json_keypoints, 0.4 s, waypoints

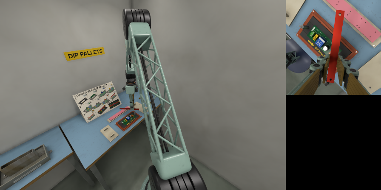R 637 -374 117, -18 17 -97, 55 -80 -24, 21. Base. Camera 39 144 803, 55 -62 -56, -75 -66 0
{"arm": {"points": [658.8, -394.9, 233.0, 626.1, -357.8, 121.8, 648.8, -390.5, 111.8]}, "base": [0.0, 0.0, 0.000]}

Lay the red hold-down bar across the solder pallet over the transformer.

{"arm": {"points": [634.8, -352.8, 222.2, 610.2, -340.0, 104.1, 643.9, -350.7, 101.2]}, "base": [0.1, 0.0, 0.000]}
